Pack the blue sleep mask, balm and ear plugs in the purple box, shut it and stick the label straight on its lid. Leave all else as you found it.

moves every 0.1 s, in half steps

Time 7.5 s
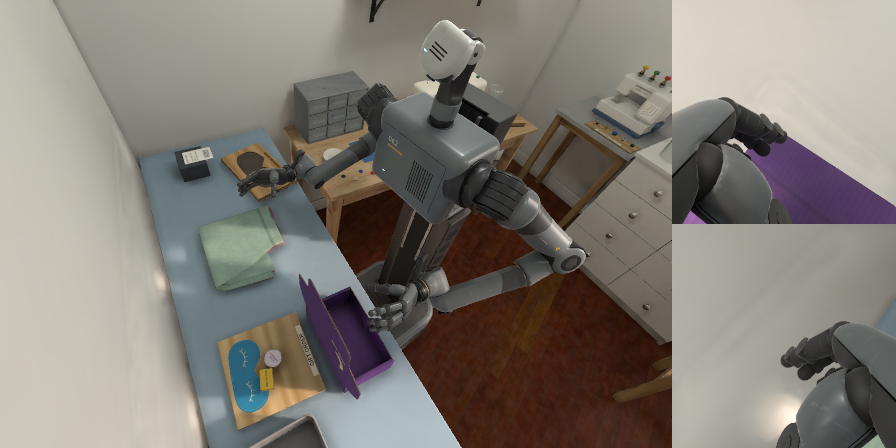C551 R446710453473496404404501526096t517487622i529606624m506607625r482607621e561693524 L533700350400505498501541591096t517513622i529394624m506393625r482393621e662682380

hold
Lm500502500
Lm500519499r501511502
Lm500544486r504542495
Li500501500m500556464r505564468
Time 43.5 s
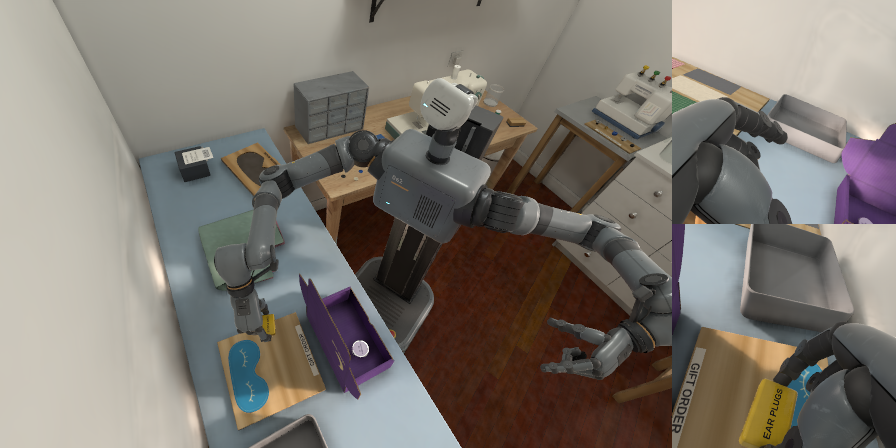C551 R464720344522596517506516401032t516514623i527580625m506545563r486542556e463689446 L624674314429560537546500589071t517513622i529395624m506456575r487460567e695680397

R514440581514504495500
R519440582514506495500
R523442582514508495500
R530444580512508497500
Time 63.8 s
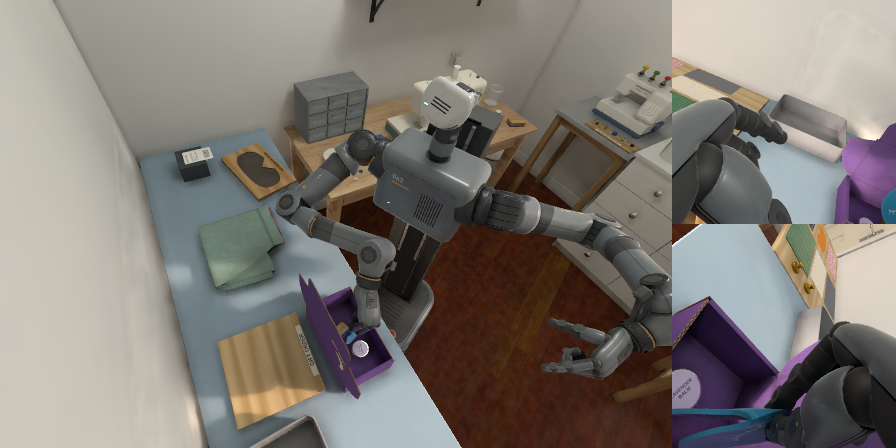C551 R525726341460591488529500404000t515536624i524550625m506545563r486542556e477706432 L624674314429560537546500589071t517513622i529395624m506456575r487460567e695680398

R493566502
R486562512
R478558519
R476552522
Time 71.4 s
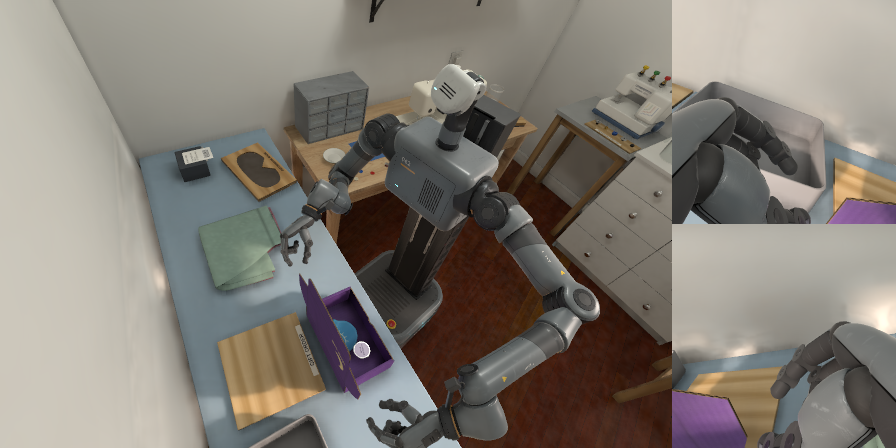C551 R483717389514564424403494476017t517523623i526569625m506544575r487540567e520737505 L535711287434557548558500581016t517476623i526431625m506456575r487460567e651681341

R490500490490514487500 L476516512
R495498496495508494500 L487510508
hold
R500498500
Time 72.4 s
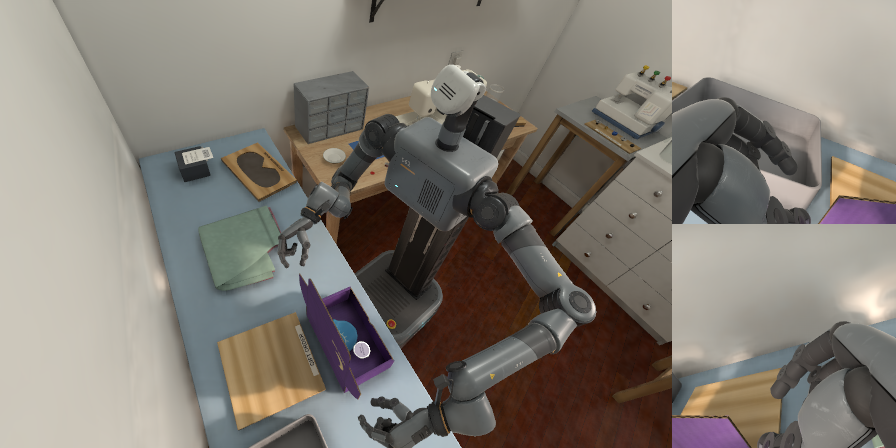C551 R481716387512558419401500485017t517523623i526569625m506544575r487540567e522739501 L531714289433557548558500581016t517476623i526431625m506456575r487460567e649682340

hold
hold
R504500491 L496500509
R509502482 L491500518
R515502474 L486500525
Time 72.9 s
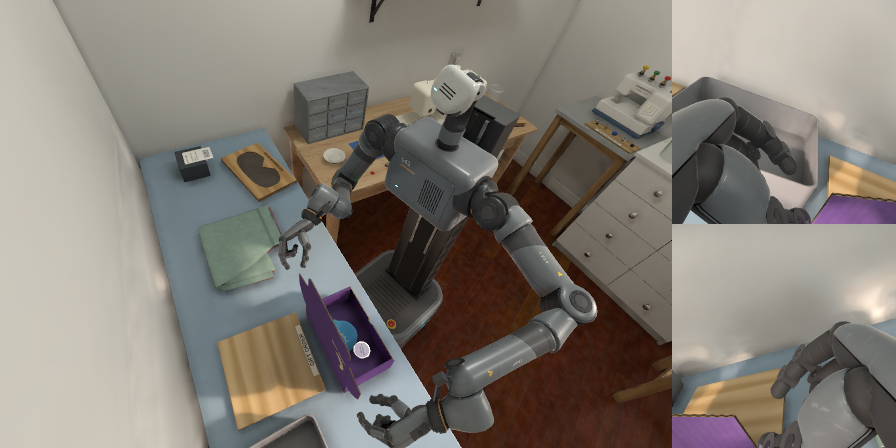C551 R481716385512558419401500485017t517523623i526569625m506544575r487540567e522739500 L530714291433557548558500581016t517476623i526431625m506456575r487460567e650681340

R517502468 L483500532
R516500465 L482498534499498502500
R518502466499500502500 L483498532
R516502472 L486498529
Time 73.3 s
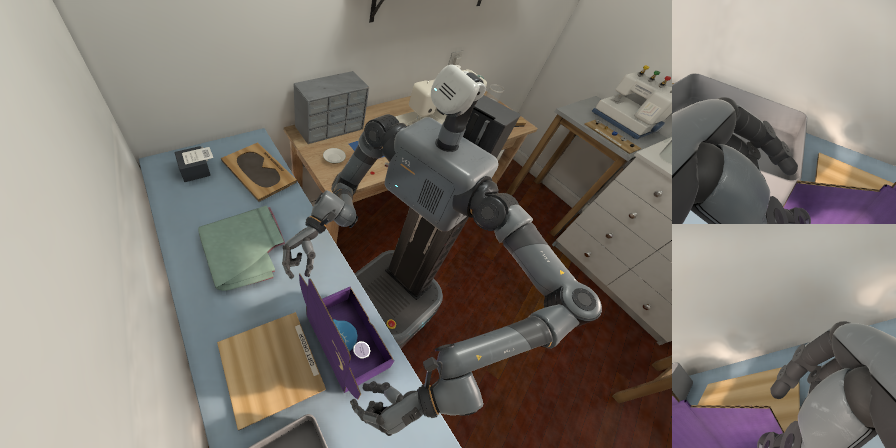C551 R485717378512558419401500485017t517523623i526569625m506544575r487540567e523740493 L526714298433557547557501582016t517476623i526431625m506456575r487460567e651679340

R510500480 L489500522
R506500489 L494500511
hold
hold
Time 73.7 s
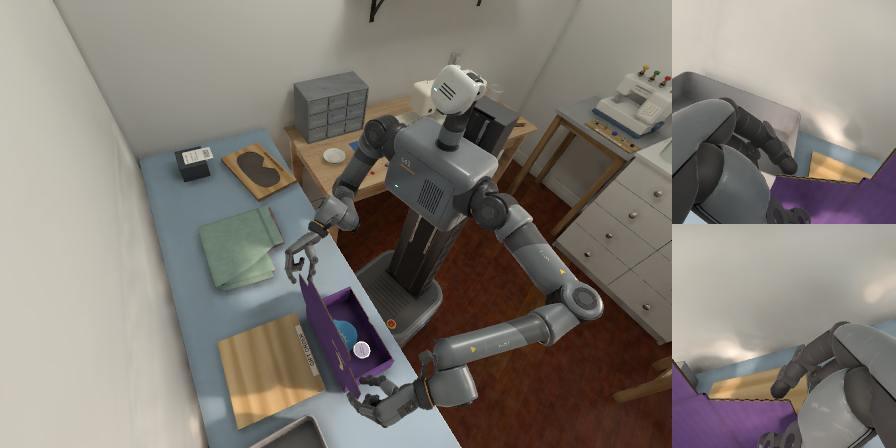C551 R487717375512557419401499485017t517523623i526569625m506544575r487540567e523740491 L525714300433557547557501582016t517476623i526431625m506456575r487460567e651678340

Rt500502500i500499500 Lt500498500i500502500
Rt500504500i500497500 Lt500495500i500504500
R500500500i500497500
Rt500504500i500497500 Lt500496500i500504500
Rt500503500i500496500 Lt500497500i500504500
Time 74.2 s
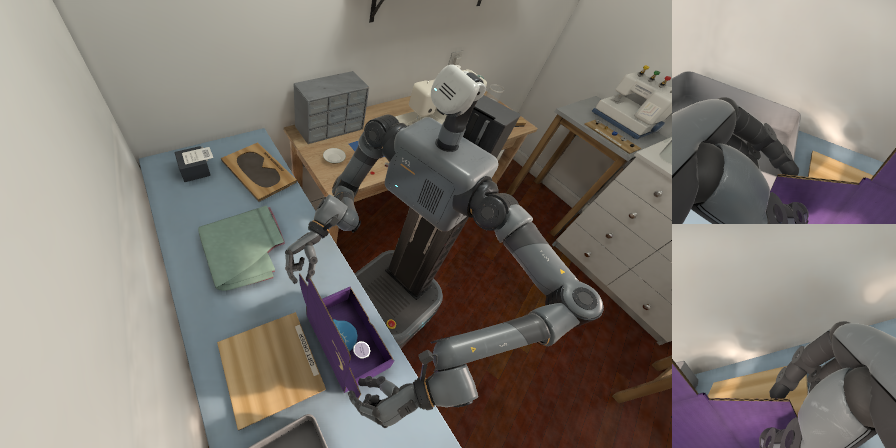C551 R487717375512557419401499485011t517528623i525566625m506544575r487540567e523740491 L525714300433557547557500582009t517471623i525436625m506456575r487460567e651678340

Rt500503500 Lt500497500i500504500
Rt500503500i500496500 Lt500497500i500504500
Rt500503500i500496500 Lt500496500i500504500
Rt500503500i500496500 Lt500496500i500504500
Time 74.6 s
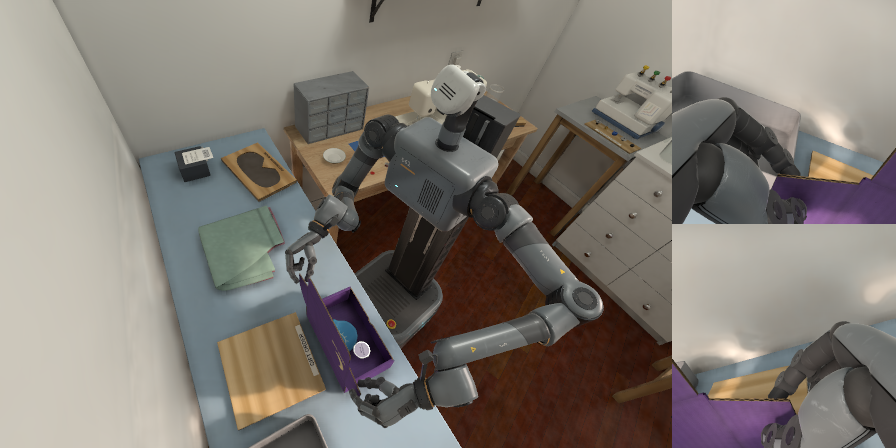C551 R487717375512557419401499485005t517531623i525561625m506544575r487540567e523740491 L525714300433557547557500582003t517468623i525440625m506456575r487460567e651678340

Rt500503500i500496500 Lt500496500i500505500
Rt500503500i500496500 Lt500496500i500505500
Rt500503500i500496500 Lt500496500i500505500
Rt500503500i500496500 Lt500496500i500505500
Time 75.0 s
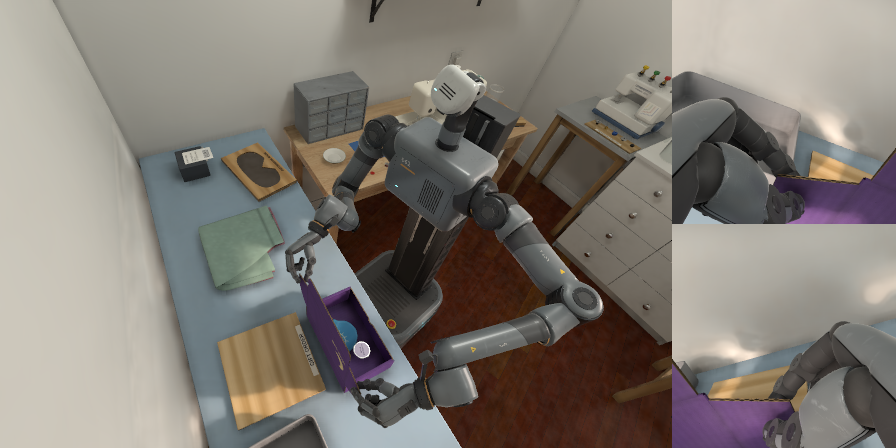C551 R487717375512557419401499485000t517535623i524557625m506544575r487540567e523740491 L525714300433557547557500582000t517463623i524445625m506456575r487460567e651678340

Rt500503500i500496500 Lt500496500i500505500
Rt500503500i500496500 Lt500499500i500503499
Rt500503500i500495500 Lt500494498i499508497m500500498r500500498
Rt500503500i500499500 Lt501488495i499512494m500500497r500500497
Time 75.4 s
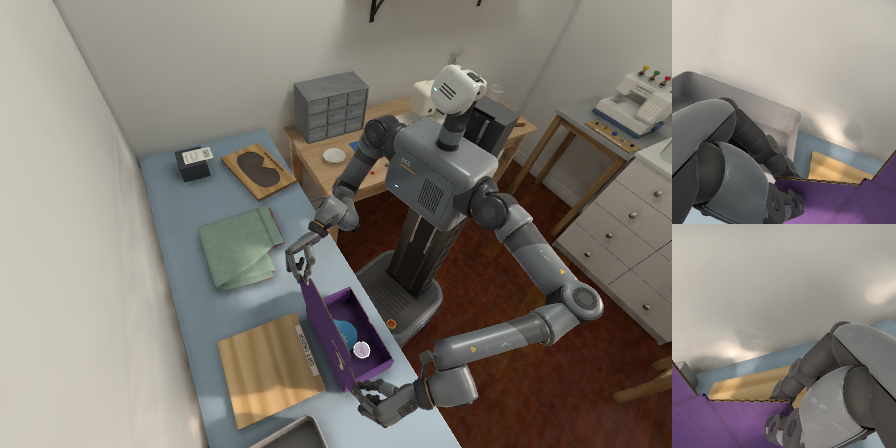C551 R487717375512557419401499485000t517537623i524554626m506544575r487540567e523740491 L525714300433557547558500582000t517463624i524448625m506456574r487460566e651678340

Rt500501500i500497499 Lt502486495i499512494
Rt500506498i499492497m500500498r500500498 Lt502486495i499512495m500500497r500500497
Rt501511496i499487494m500500497r500500497 L500500500m500500497r500500497
Rt501512495i499487494 Lm500500497
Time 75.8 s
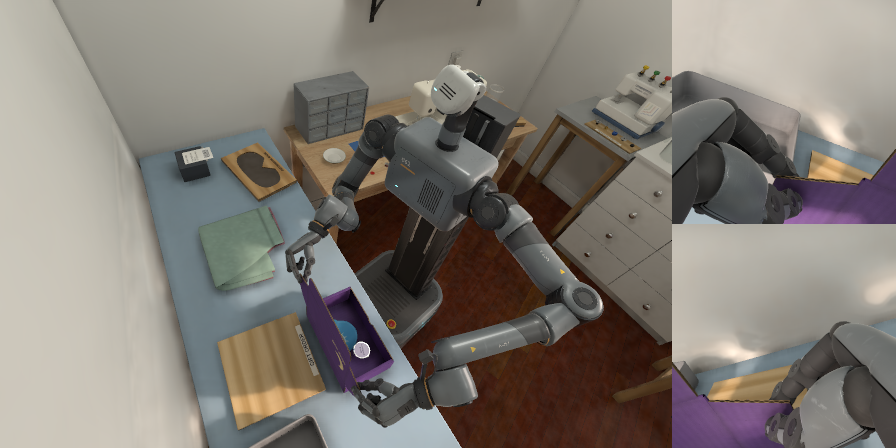C551 R487717375512557419401499485000t517538623i524552625m506544573r487540565e523740491 L525714301433557547558500582000t516461623i524448625m506456571r487460563e651678340

Rt502513496i499487495m500500497r500500497 Lm500500497r500500497
Rm500500497r500500497
Ri499487495m500500497 Lm500500497r500500497
Rm500500497r500500497
R500500500500502500500 L501500498500498500500m500500497r500499498
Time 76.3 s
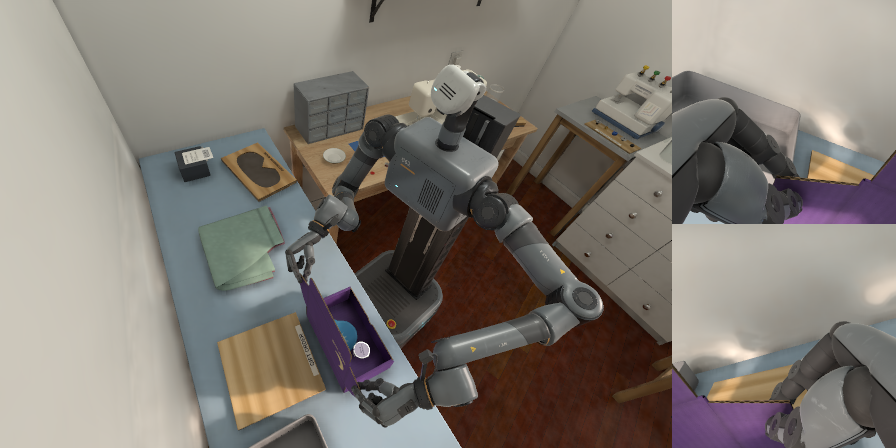C551 R487717375512557419401500485000t517539623i524552625m506544569r487540561e523740491 L525714301433557547558500582000t516462623i524448625m506456567r487460559e651678340

R503500502498510499500i499487494m500500497r500500497 L504502498500492500500
R506500502498518499500e517502490 L508500503498484499500
R510500503500522500500m500500497r500501498 L512500507500480500500m500499498r500499499
R512500504500526500500 L510502510500478500500
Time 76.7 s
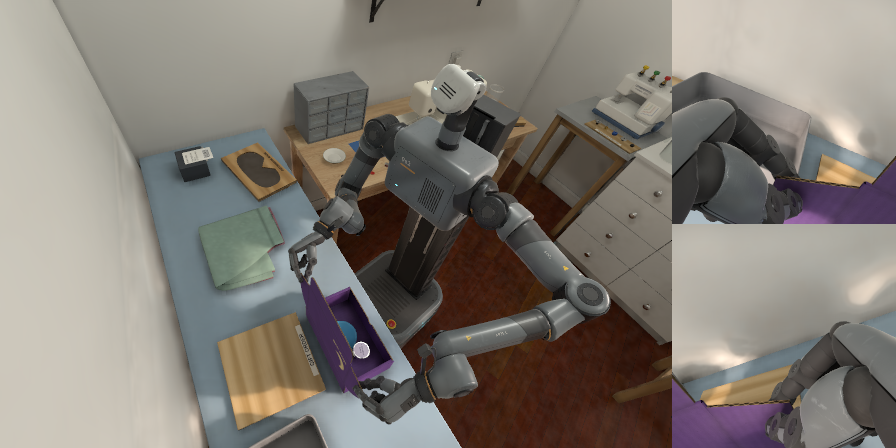C551 R487717375505557418400500494000t516538623i524551625m506544566r487540558e526740488 L526714301430558541551500586000t516462623i524448625m506456565r487459558e653674341

R512500504500530500500e504500481 L510502513500476500500
R516500502500534500500m500501498r500501499e477492480 L512502517502472501500
R520500503500536500500e479492472 L514502521502468501500
R526500502498536499500e486492462 L516502522499466502500
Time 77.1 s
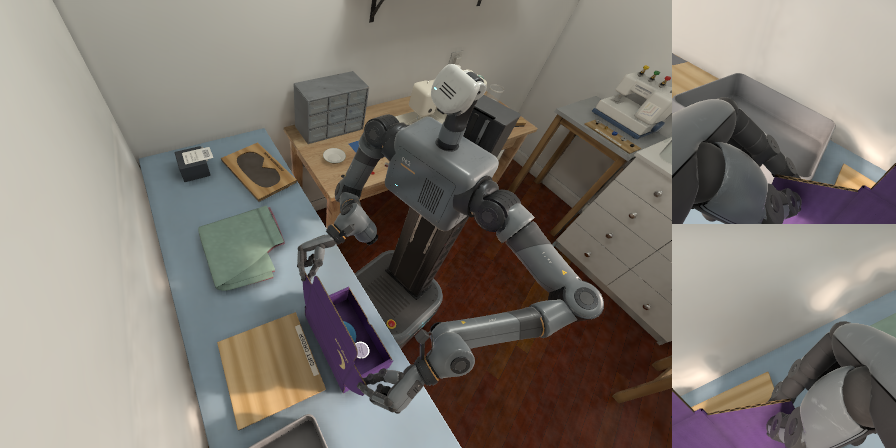C551 R490717376482557420402500522000t516539623i524552625m506545563r487542557e525740483 L529715304422558525530499595000t516461623i524448625m506455563r487458557e659687346

R533500500500536500500e492490454 L520502527499466502500
R540502497500536500500e511492446 L519504534500468500500t504489496i499513494r500499499
R546504492500532500500e528496443 L514506541500472500500
R549506484500526500500e534496445 L511506546499480502500
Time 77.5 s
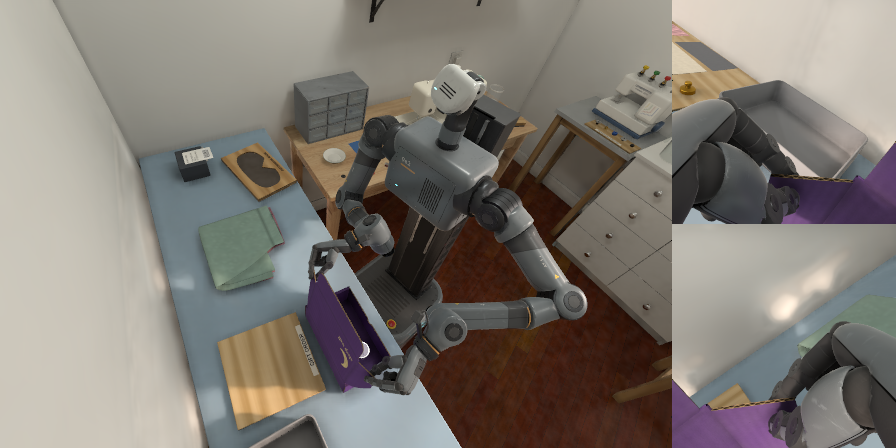C551 R497718377461557427412500547000t515542622i524553625m506545563r487542557e527738473 L533715309419558505506500600000t516458622i524446625m506455563r486457556e661700353

R551508476500516500500t504508497r500501500e530494453 L506506549499490502500t504493498
R548508469501508498500e526492459 L498506549500494500500
R538508466501504498500e518492463 L494508545
R527508468e506490469 L490506537501500498500t501488496i499517493
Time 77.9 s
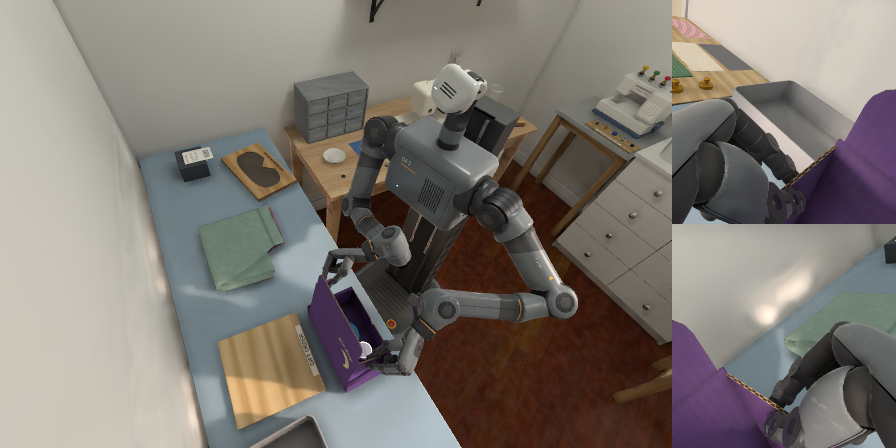C551 R506719373454557431417500556000t518538623i524554625m506545563r486543557e532737464 L534716317418557499499501600000t519462623i524445626m506455563r486457556e661706357

R518506473e497492478 L488506529
L487506520
R505506486 Lt498488496
hold
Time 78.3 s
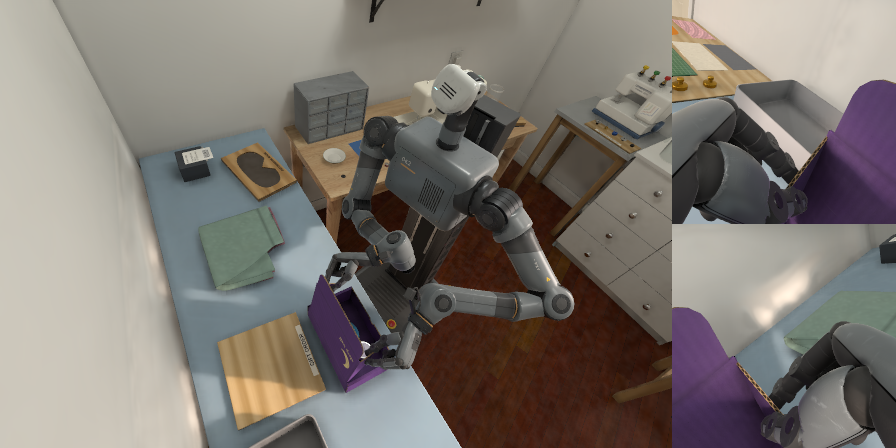C551 R508719370452556433418500558000t520537624i524557626m506545563r486543557e532736461 L534716320418557496496501600000t520462624i525441627m506455563r486457556e660708357

Rt498513496
hold
R506508489501494498500 L494510511
R518520493e492498504 L504520518
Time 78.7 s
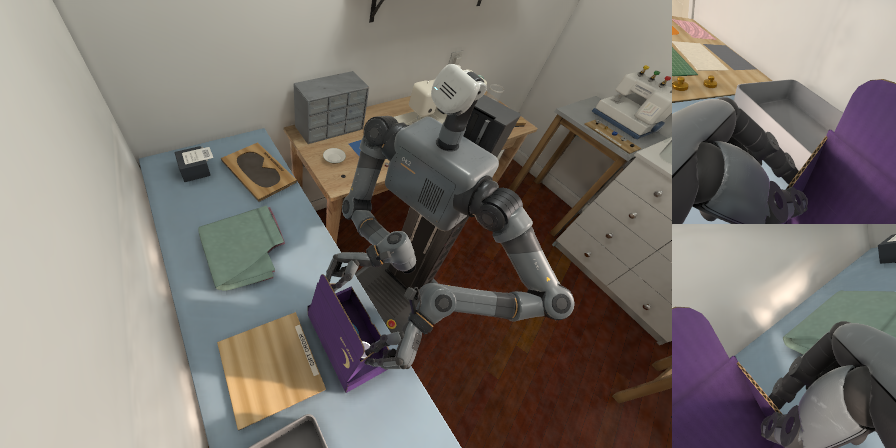C551 R509719370452556433419500558000t519537624i524558626m506545563r486543557e532736461 L535716320418557496496501600000t520463624i525441627m506455563r486457556e660708357

R525530496501494498500 L512532521503508500500t497488496
R527536498 L512538521503510500500
R522540497502496497500 L508542516
R518542496 L506546512
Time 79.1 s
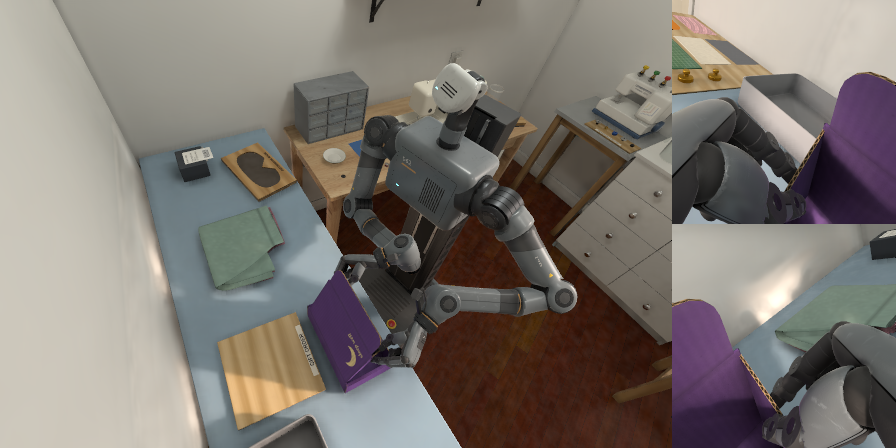C551 R515725373451556433419500559000t518536624i524559627m506545563r486543557e533737464 L539722323417556497498501600000t518464624i525441627m506455563r486457556e665709363

R514542498502496497500 L505546506502508497500
R513544502502496497500e519512522 L508544503502510497500
R510542503502496497500e522512524 L507544500
R508542503e521512526 L506542499
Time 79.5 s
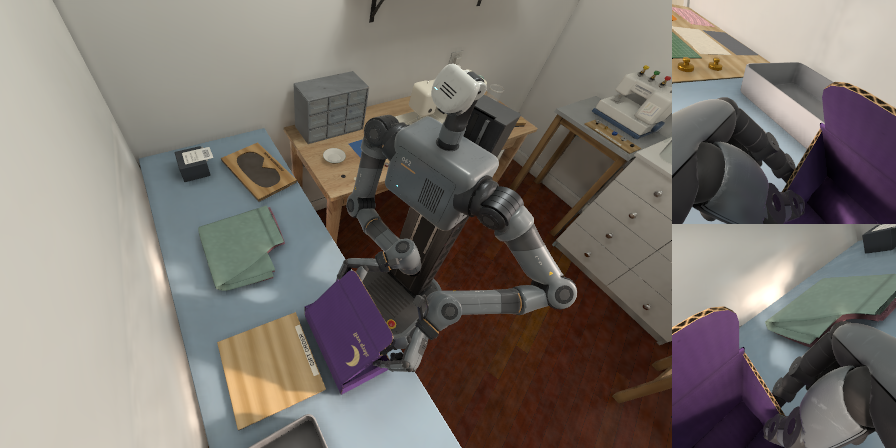C551 R517732374450556434420500560000t517536624i524558626m506545563r486543557e537739468 L541729323418557500500501600000t517464624i524442626m506455563r486457556e668711367

R505542506502496497500e520510527 L505542496501506498500
R504542505e520510527 L504542495
R505536504 L505536496501506498500t501486495
R503522500 L503522500
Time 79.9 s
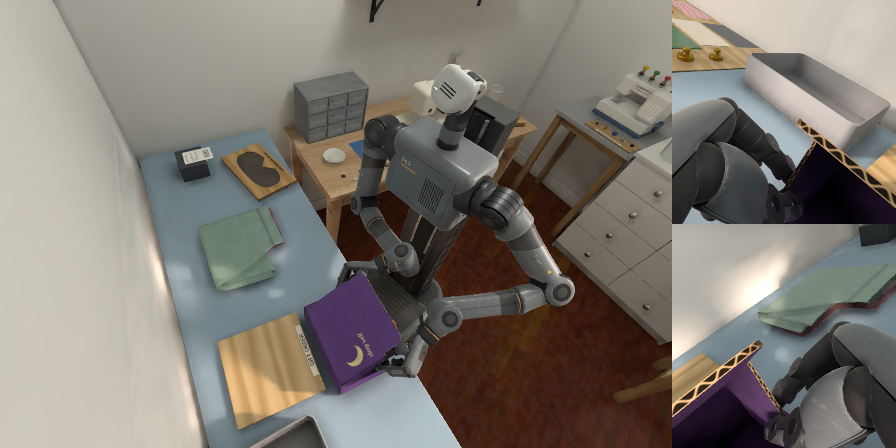C551 R518740377451556434420500560000t516536624i524556626m506545563r486543557e541741473 L543737321418557502503501600000t516464624i524445626m506455563r486457556e669713370

hold
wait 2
R500504497501498498500 L495504504 B500500502
R497504500 L491504506501504498500 B500500505
R494504501t503514495i499482493 L488504506t503485495 B500500509
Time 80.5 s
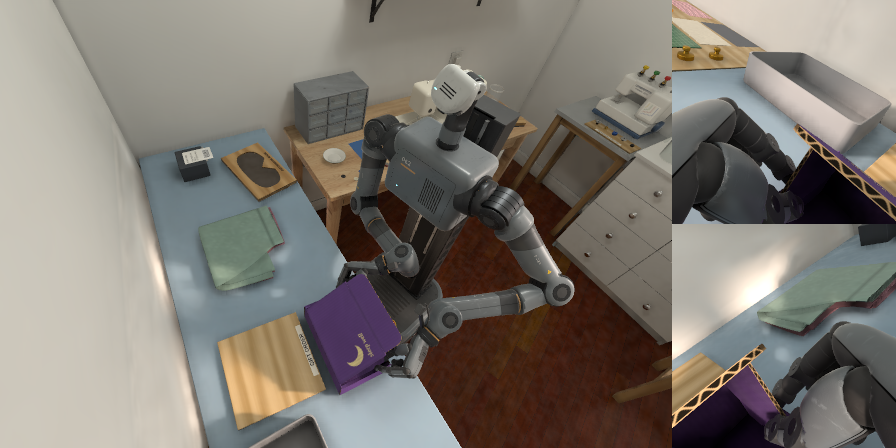C551 R518740377451556434420500559000t516536624i524556626m506545563r486543557e541741473 L543738321418557502503501600000t516464624i524445626m506455563r486457556e670713371

R494504501501498498500 L488504506501504498500 B500500513
R495504504501500498500 L484504508501506498500 B500500517
R491504506502502497500 L478504509501508498500 B500500519
R486504509502502497500 L474504511501508498500 B500500520
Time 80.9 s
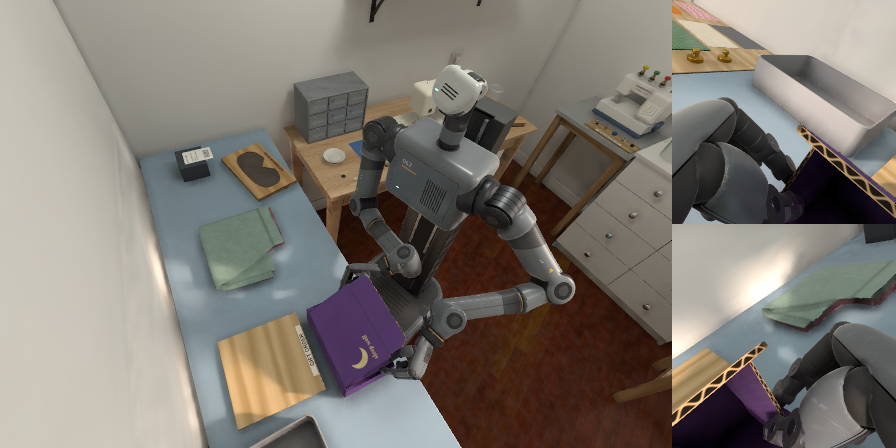C551 R520740375452556433418500558000t517536624i524556626m506545563r486543557e540742471 L547737320418557500500501600000t516464624i524445626m506455563r486457556e672714372

R482504514501502498500 L466504515501508498500e481500478 B500500521
R478504516501504498500 L461504516501510498500 B500500521
R478504516502504497500 L461504516501510498500 B500500521
R478504516501504498500 L461504516503510500500 B500500520
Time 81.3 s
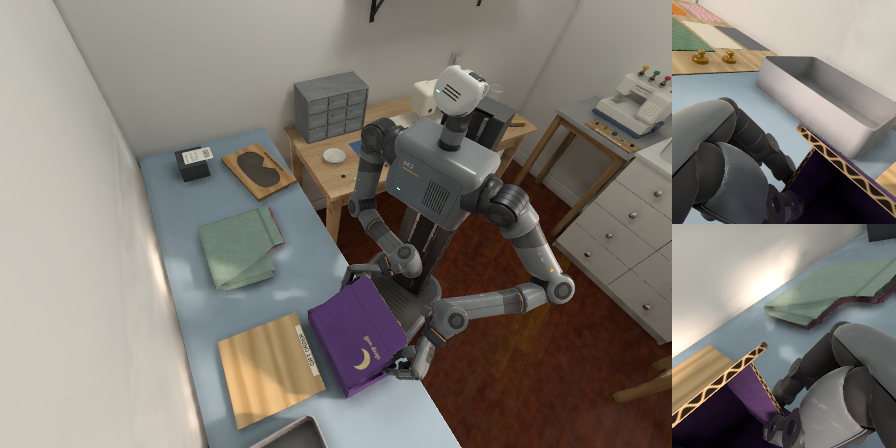C551 R521740374453556432418500557000t517536624i524555626m506545563r486543557e539742470 L548738320418557499499501600000t517464624i524445626m506455563r486457556e673715373

R479504514501504498500 L461504516501510498500 B500500518
R481504516501504498500 L462504514501510498500 B500500516
R481504516501504498500 L465504514501510498500 B500500513
R483504512501502498500 L468504513501510498500 B501500509
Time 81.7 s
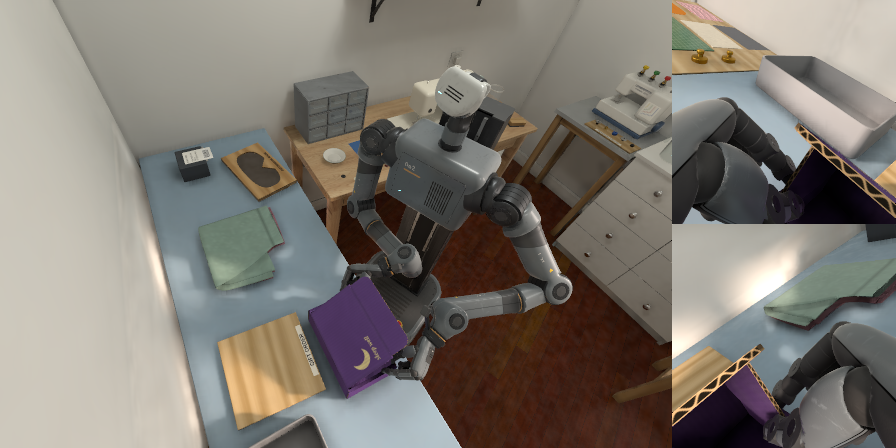C551 R521740375453556432418500557000t517536624i524555626m506545563r486543557e538742470 L548738320418557499500501600000t517464624i524445626m506455563r486457556e672717374

R484504511502502497500e490502507 L470504513501508498500 B501500505
R485504506502502497500 L473504510501506498500
R489504504 L478504509501506498500e489496484
R492504504501500498500 L483504510501506498500
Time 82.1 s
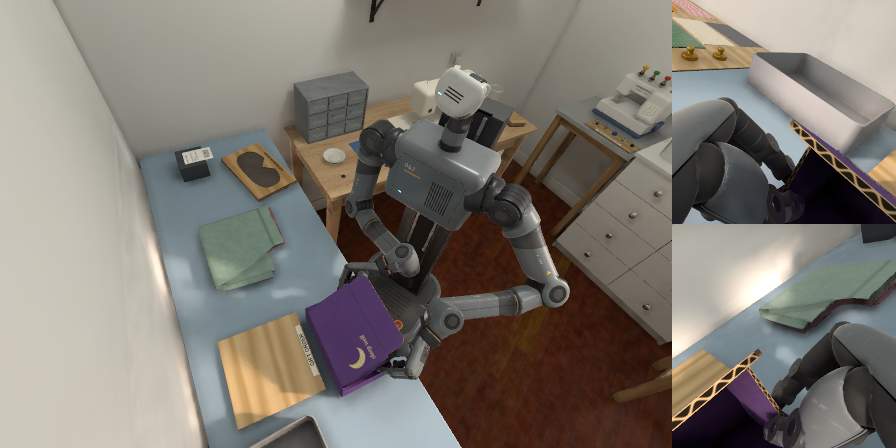C551 R519740376451556433419500559000t517536624i524555626m506545563r486543557e536743471 L544738321418557501502501600000t517464624i524445626m506455563r486457556e670718372

hold
R498504499 L494502505
L494502505501504498500
hold
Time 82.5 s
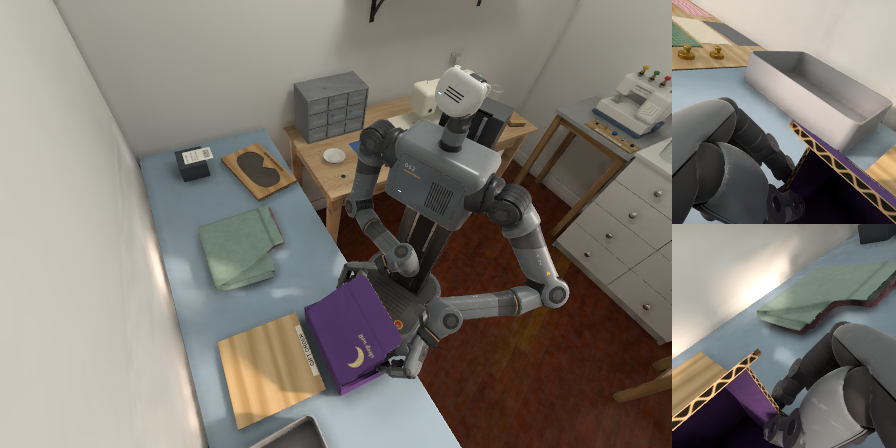C551 R518740377451556434420500560000t517536624i524555626m506545563r486543557e536743471 L543738321418557502502500600000t517464624i524445626m506455563r486457556e669718371

hold
R498504496501496498500 L496504505
R490504503501492498500 L495504516501498498500
R482504511501488498500 L497504528501494498500
R478504513501486498500 L496504535501492498500
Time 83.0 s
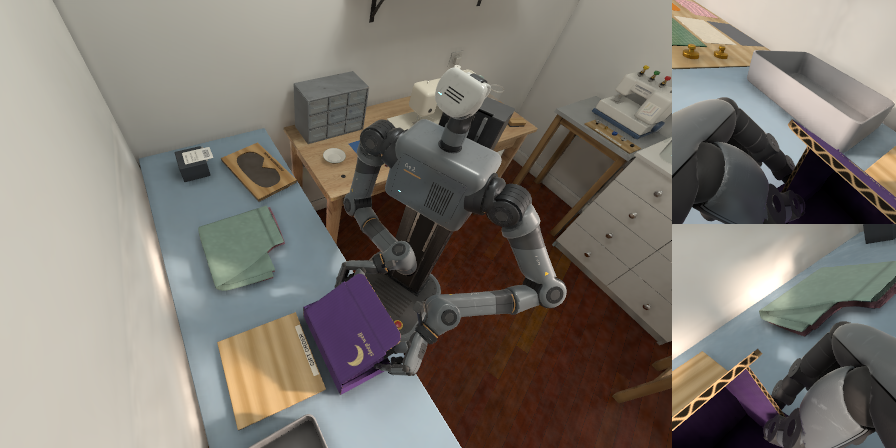C551 R516740378453556432418500557000t517536624i524555626m506545563r486543557e534743474 L543738323418557499499500600000t517464624i524445626m506455563r486457556e669720373

R478504513501484498500 L496502535501492498500
R478504513501484498500 L498502533501492498500
R479504512501486498500e489498542 L498504533501492498500
R479504512503486500500e496498542 L495504534501492498500
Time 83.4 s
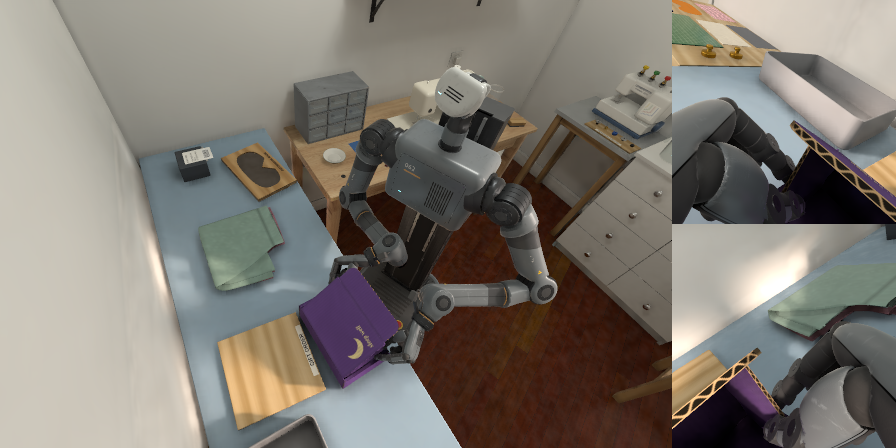C551 R512740381459556428413500550000t517536624i524555626m506545563r486543557e530743483 L544738330418557492490500600000t517464624i524445626m506455563r486457556e667725379

R480504513503486500500e497498540 L496502532501492498500
R487504508501490498500 L496502522
hold
hold
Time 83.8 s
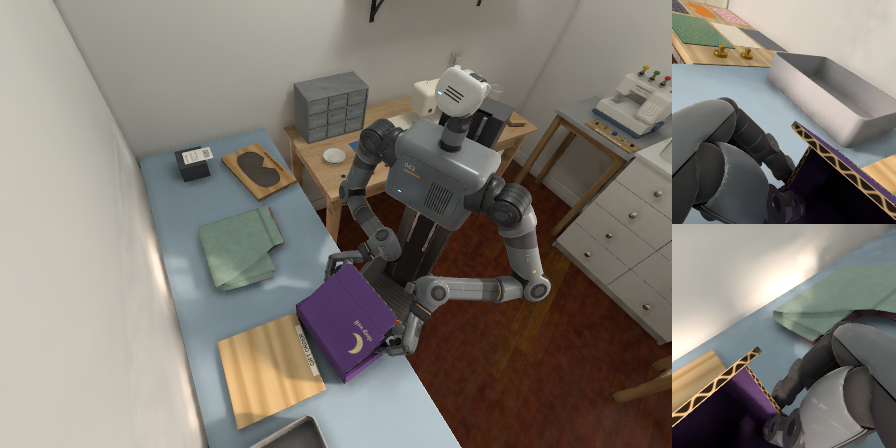C551 R509740384463556426411500545000t517536624i524555626m506545563r486543557e530742488 L544738333419557488485500599000t517464624i524445626m506455563r486457556e665728382

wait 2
Rt503513496
Rt503512496i499485494
Rt503511497i499487495
Rt503510497
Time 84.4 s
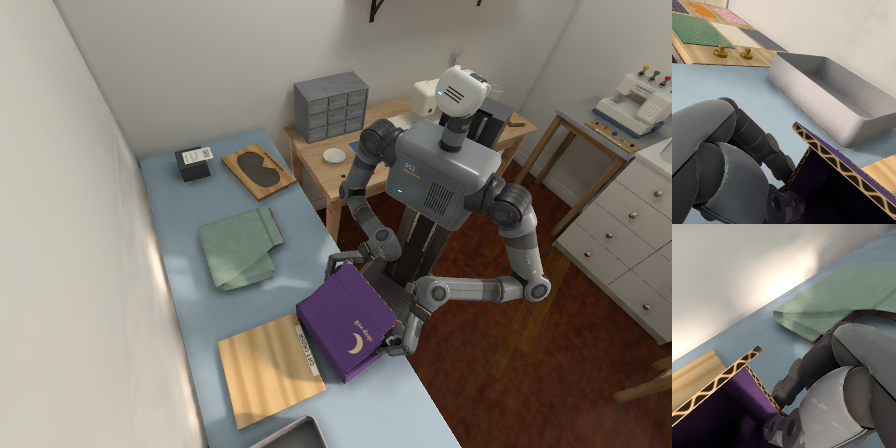C551 R509740384463556426411500545000t517536624i524555626m506545563r486543557e530742488 L544738333419557488485500599000t517464624i524445626m506455563r486457556e665728382

R501504496i499488495
Rt502509497
Ri499489496
Rt501509498m500500501 Lt502489497i499513495
Lt501496499i500504499
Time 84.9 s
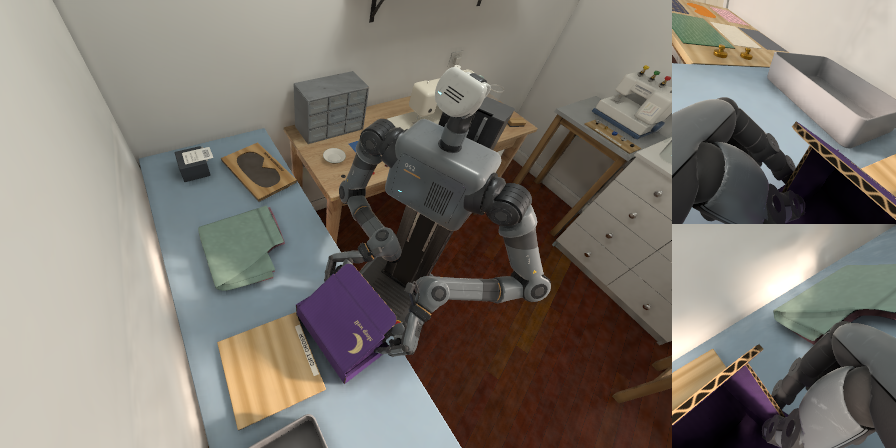C551 R509740383463556426411500545000t518535624i524555626m506545563r486543557e530742488 L544738333419557488485500599000t517464624i524445626m506455563r486457556e665728382

L498502503t500501500i500499500
Rr500499501 L506496509501502498500t500501500i500499500
Rt501509497i499489496 L518486513t500499500i500501500e520486500
Rm500500501 L534474511502504497500t499500500i500502500
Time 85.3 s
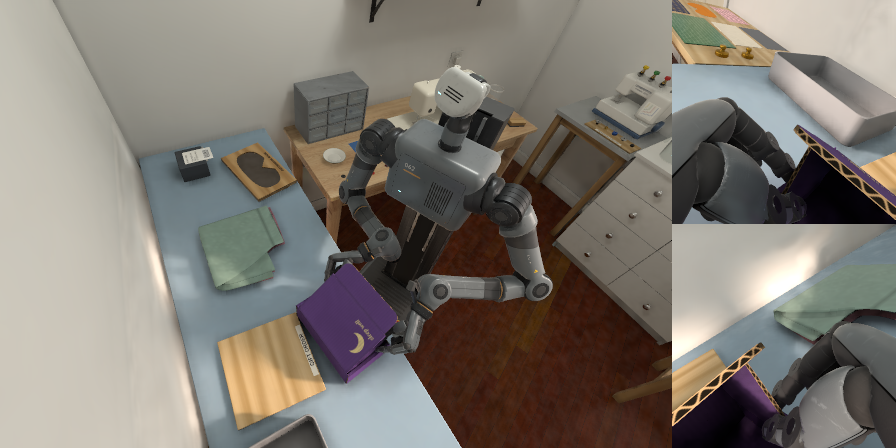C551 R509740383463556426411500545000t518536624i524555626m506545564r486543557e530742488 L545737335419557488486500599001t517466624i524442626m506455563r486457556e667727382

L545470504508508496500t500503500i500499499
L544478485516516492500t500510499i501490498m500501504r500502504
L538486463521522488500t500514498i501485498m500500506r500503506
Ri499493497 L526492455522524487500t500517497i502483499m500500506r500502507
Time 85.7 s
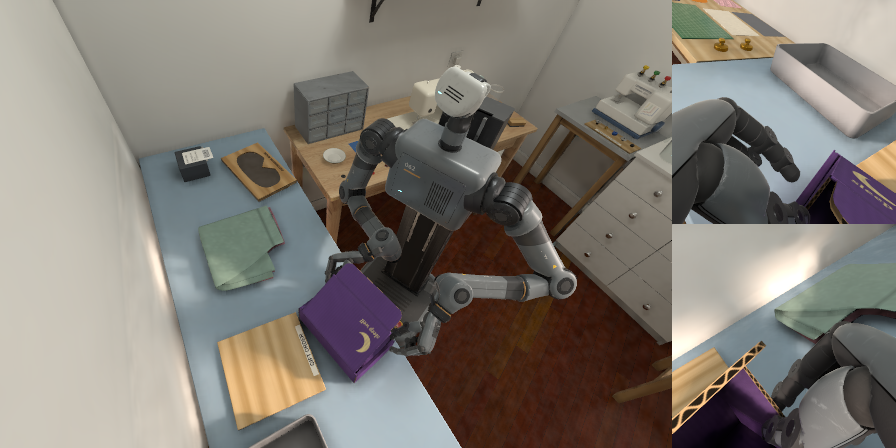C551 R509741383463556426410500544000t518535624i524552625m506545565r487542558e530742488 L555732333422562504496490599014t517475624i525435625m506456566r487459559e678714377

L514494458522524487500t500518499i502484500m500500506r500501506e521406436
L502496461522524487500t500516500i502484500m500500505r500500505
L489498464525524486500t500515501i502483500m500501505
L476502469525524486500t500515501i502482500
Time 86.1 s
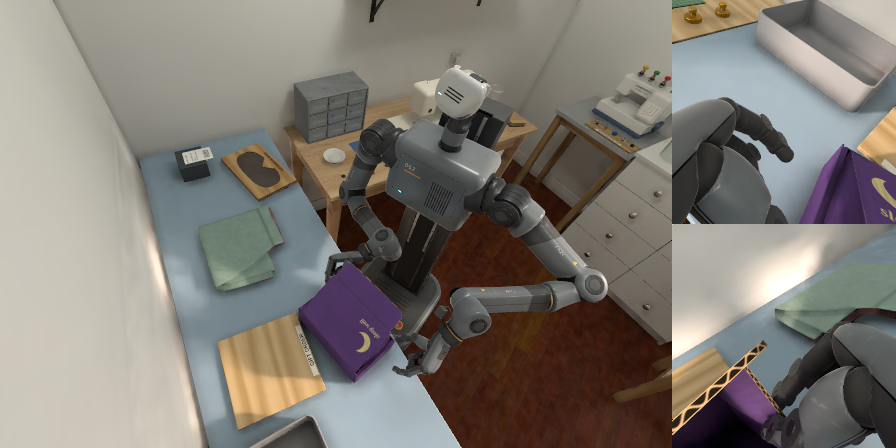C551 R509741383464557426410500544000t518535624i524553625m506545565r487542558e530742488 L556731325431567529513472595044t517496623i527414625m506456573r487460566e679695363

L468506473522522487500t500511500i501487500
L464506475522522487500
L461506476525524486500
L458508476525524486500i500499500
